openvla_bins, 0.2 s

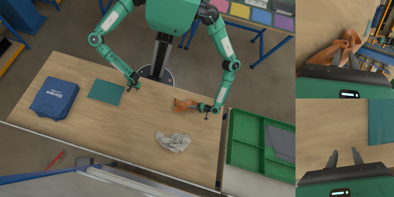R -123 -85 1357, -8 37 92, -96 -29 4, 43. L 386 77 1366, -87 -6 49, -40 -47 -78, 25. Base. Camera 2123, 8 -37 -93

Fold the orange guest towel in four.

128 128 128 128 128 128 99 127 128 128 128 128 128 25 128 128 128
